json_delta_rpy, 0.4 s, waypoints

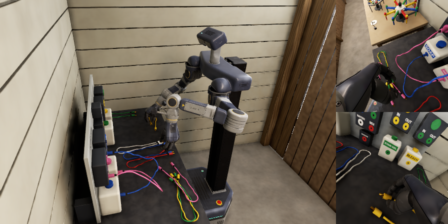R 413 -148 65, 7 18 -98, 99 -12 5, 8, tips 15 33 124, 23 57 126, 7 56 125, -10 41 58, -21 41 53. L 444 364 257, 29 -36 -89, 12 -90 41, 24, tips 15 -27 124, 24 -66 125, 6 -66 125, -10 -40 66, -21 -39 59. Base. Camera 672 1299 1014, -22 -83 -51, -97 25 2

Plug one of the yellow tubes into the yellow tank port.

{"right": {"position": {"x": 1.7, "y": -2.2, "z": 5.9}, "rotation": {"roll": 0.0, "pitch": 0.1, "yaw": -0.5}, "grip": 0.00, "thumb": {"thumb_x": 2.5, "thumb_y": 21.9, "thumb_z": -8.0}, "index": {"index_x": -2.0, "index_y": -14.0, "index_z": -5.0}, "middle": {"middle_x": -0.9, "middle_y": -9.7, "middle_z": -4.4}, "ring": {"ring_x": -0.1, "ring_y": 0.6, "ring_z": -0.7}, "little": {"little_x": 0.1, "little_y": 0.9, "little_z": -1.9}}, "left": {"position": {"x": 0.0, "y": -0.1, "z": 0.0}, "thumb": {"thumb_x": 0.2, "thumb_y": -0.6, "thumb_z": 0.0}, "index": {"index_x": 0.0, "index_y": 0.7, "index_z": 0.0}, "middle": {"middle_x": 0.0, "middle_y": 0.3, "middle_z": 0.0}, "ring": {"ring_x": 0.0, "ring_y": 0.1, "ring_z": 0.0}, "little": {"little_x": 0.2, "little_y": 0.0, "little_z": -0.7}}, "base": {"forward": 0.1, "left": 0.2, "turn_left": 0.0}}
